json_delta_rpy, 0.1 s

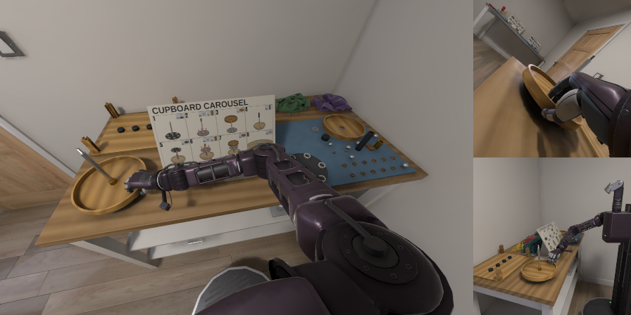R 515 148 48, 32 44 -84, 42 72 55, 19, tips 12 24 104, 18 55 105, 3 55 105, -10 55 102, -23 57 91. Base. Head -26 49. Camera 121 -36 530, 59 -29 -75, -45 -90 0

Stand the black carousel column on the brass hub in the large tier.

{"arm": {"position": {"x": 0.0, "y": 0.0, "z": 5.0}, "grip": 0.22}}
